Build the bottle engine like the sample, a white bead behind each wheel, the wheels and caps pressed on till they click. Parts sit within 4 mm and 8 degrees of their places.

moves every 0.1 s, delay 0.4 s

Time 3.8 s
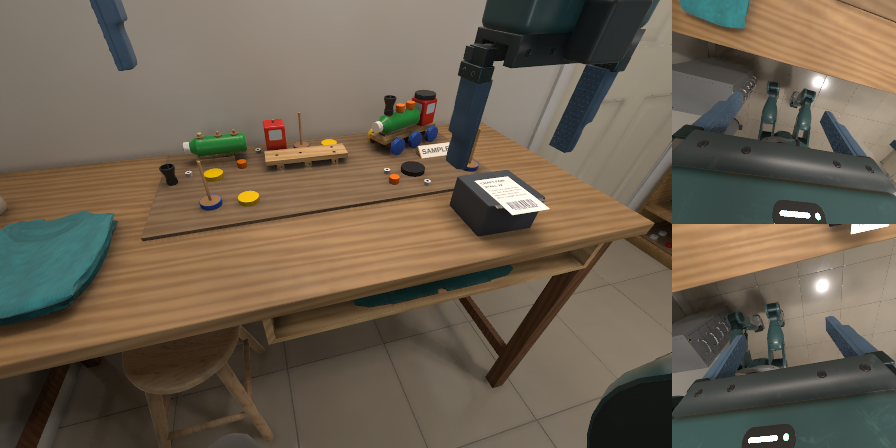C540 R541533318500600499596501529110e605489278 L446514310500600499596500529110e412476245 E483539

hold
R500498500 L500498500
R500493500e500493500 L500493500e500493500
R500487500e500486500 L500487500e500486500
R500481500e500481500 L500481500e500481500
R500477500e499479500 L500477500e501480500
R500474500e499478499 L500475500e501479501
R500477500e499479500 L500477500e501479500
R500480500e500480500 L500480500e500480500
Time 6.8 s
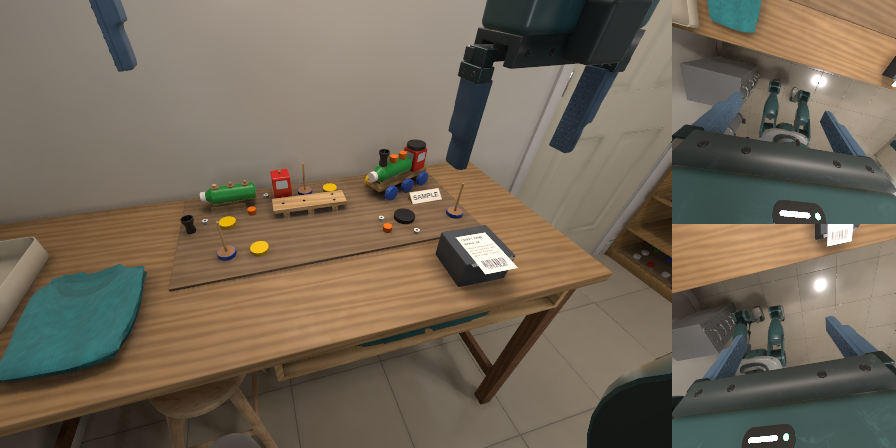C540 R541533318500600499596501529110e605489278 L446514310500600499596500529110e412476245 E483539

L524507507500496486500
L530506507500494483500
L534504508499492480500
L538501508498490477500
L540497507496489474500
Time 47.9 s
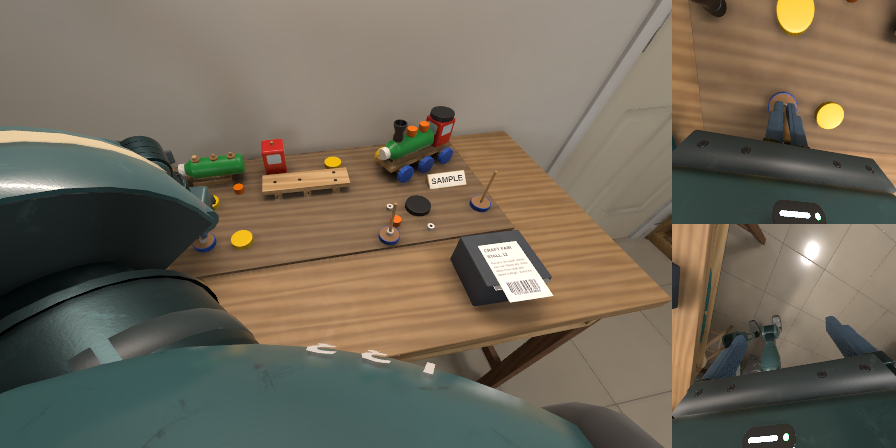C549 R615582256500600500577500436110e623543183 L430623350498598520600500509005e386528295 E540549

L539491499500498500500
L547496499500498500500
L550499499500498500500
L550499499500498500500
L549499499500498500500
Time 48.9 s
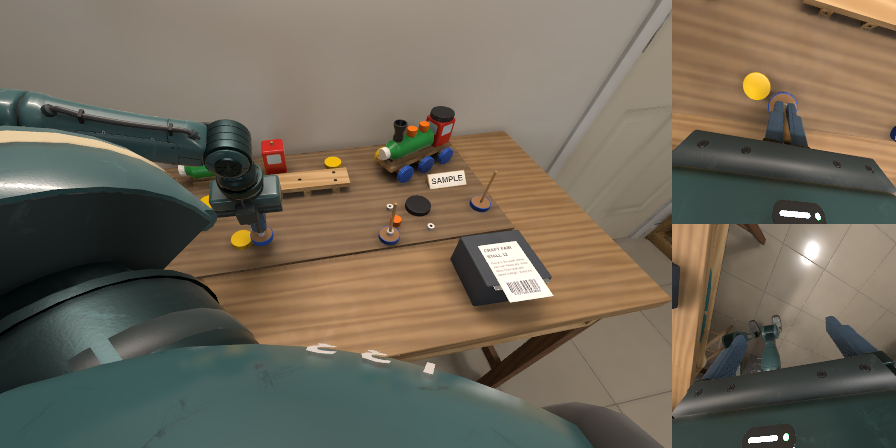C549 R615582256500600500577500436110e623543183 L464616349497598520599500514005e396535317 E540549

L536506499500498500500
L518514499
L506514500500500499500
L502508500
L500502500
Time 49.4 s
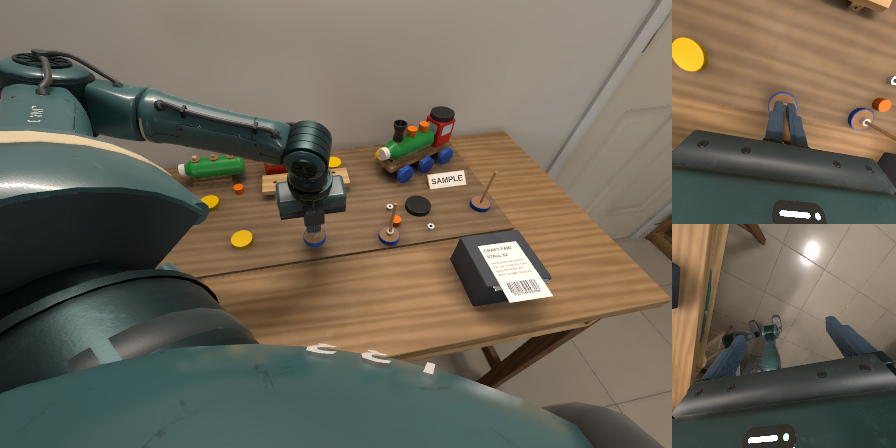C549 R615582256500600500577500436110e623543183 L490617349496598520598500518005e417543337 E540549

hold
hold
hold
hold
hold
L500501500
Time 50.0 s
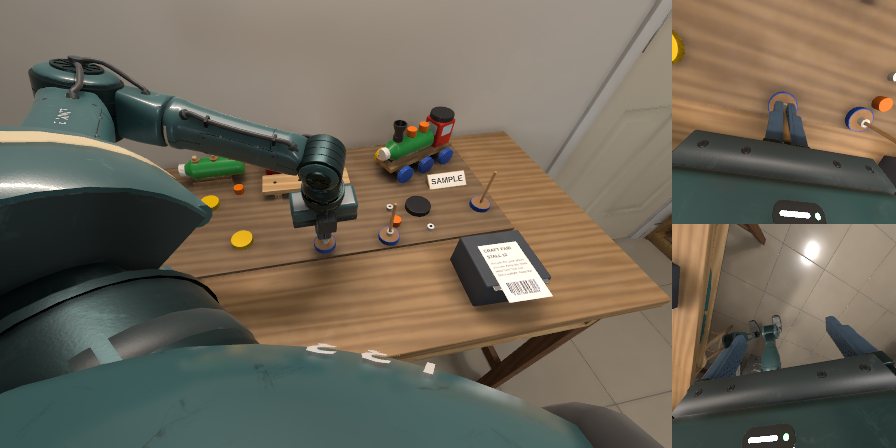C549 R615582256500600500577500436110e623543183 L493621348497598520598500518005e423546340 E540549

L500503500
L500504500
L500504500
L500504500
L500504500
L501504500
L500504500
L500500500
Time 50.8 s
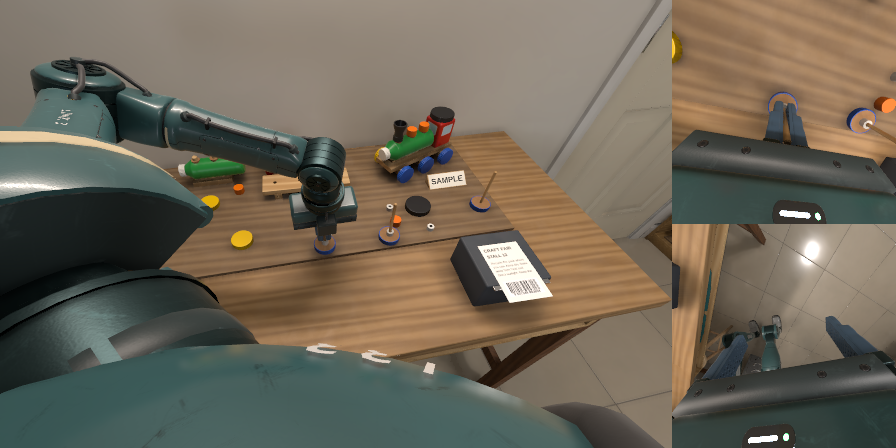C549 R615582256500600500577500436110e623543183 L493623348497598520598500518005e423546340 E540549

hold
hold
hold
hold
hold
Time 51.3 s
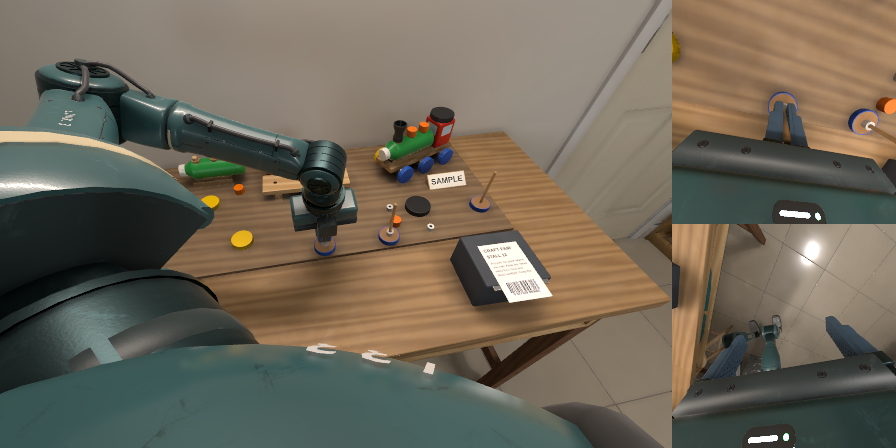C549 R615582256500600500577500436110e623543183 L493623349496598520598500518005e424547340 E540549

L500500500500500500521
hold
hold
hold
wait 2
L500497500
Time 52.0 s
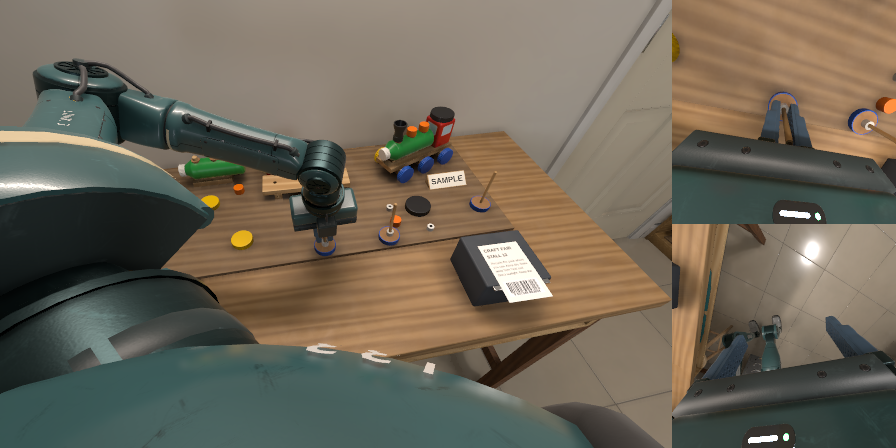C549 R615582256500600500577500436110e623543183 L493623348497598520598500518017e423547340 E540549

L500489500
L500479500
L500466500
L497458501
L492455507
L484462515
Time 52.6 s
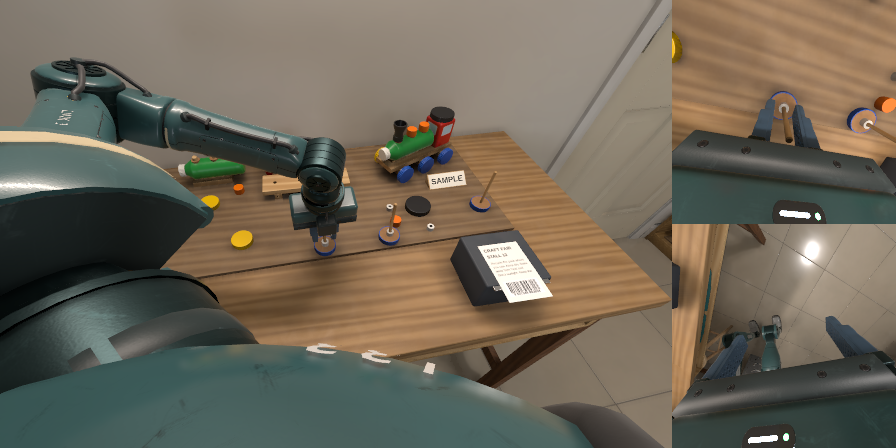C549 R615582256500600500577500436110e623543183 L493621348497598520598500518026e423546340 E540549

L473478525
L464490532
L461496535
L461498536
L462498535
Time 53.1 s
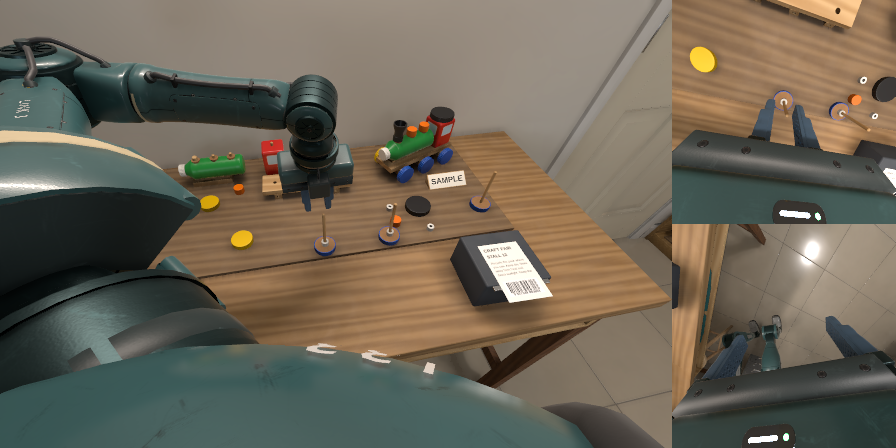C549 R615582256500600500577500436110e623543183 L490601352497598520598499518026e417540336 E540549

L462497535
L461497536
L461497535
L462497535
L462498536
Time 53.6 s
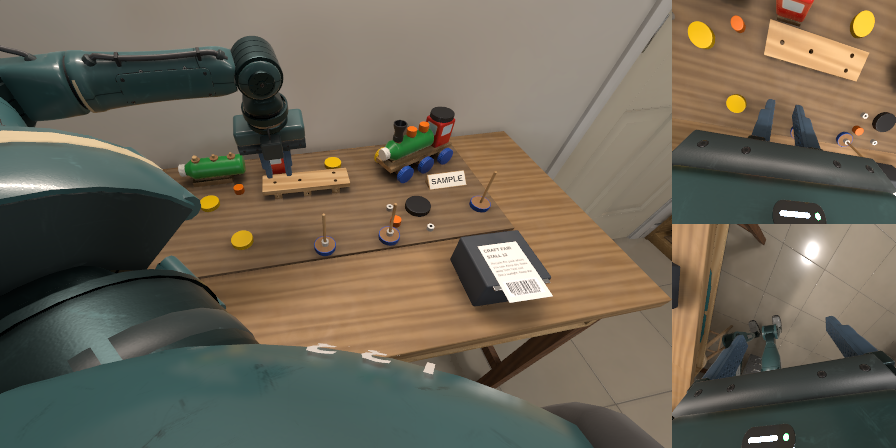C549 R615582256500600500577500436110e623543183 L469597370497598519598499518026e404538326 E540549

L462498535
L462497535
L461497536
L462498535
L464498533
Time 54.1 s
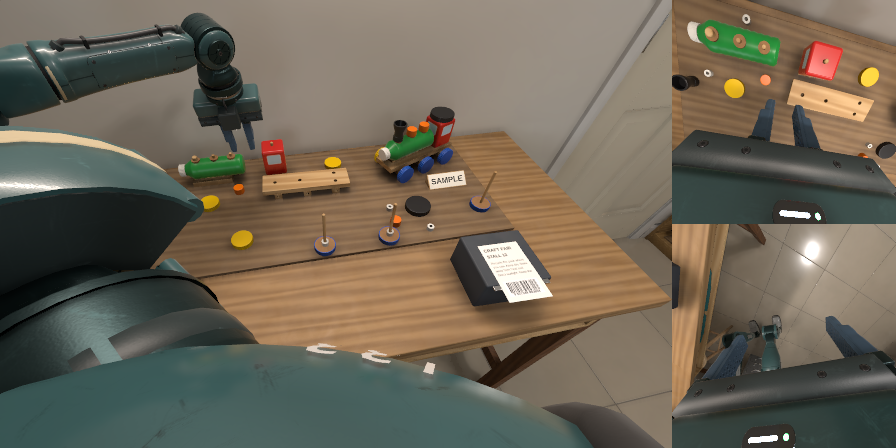C549 R615582256500600500577500436110e623543183 L448596389497598519598499518026e401537322 E540549

L468499530
L477503521
L487506512
L495504505501500501500
hold
